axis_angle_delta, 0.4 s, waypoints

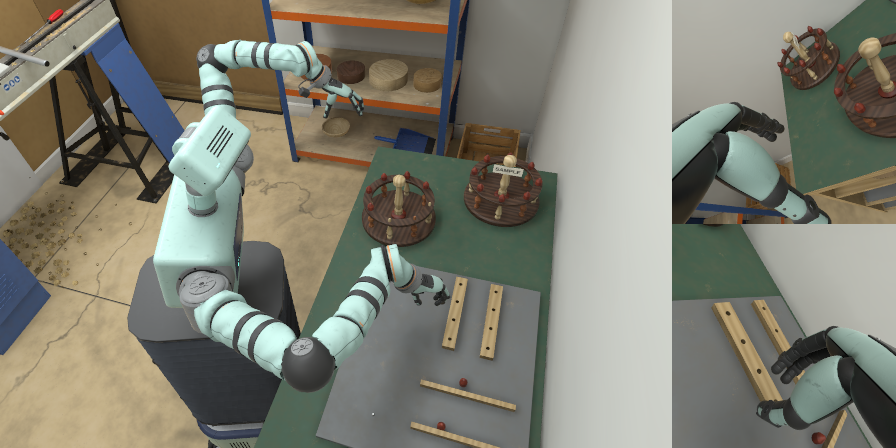R 562 -180 996, 0 0 -100, 100 2 0, 28, tips 12 19 105, 20 60 105, 6 60 106. L 401 370 1148, 0 0 -100, -100 0 0, 81, tips 13 10 103, 18 -89 104, 3 -90 105. Base. Camera 396 -815 2014, -3 66 -75, 100 -4 -8

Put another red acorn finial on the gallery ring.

right position: 5.6 -14.7 -4.2; rotation: -0.03 0.04 -1.00 8.6; gripper: 2.8; thumb: 0.0 0.0 0.0; index: 0.0 0.0 0.0; middle: 0.0 0.0 0.0
left position: 0.0 0.0 0.0; rotation: 0.84 0.54 0.07 0.1
base: 0.0 0.0 0.0
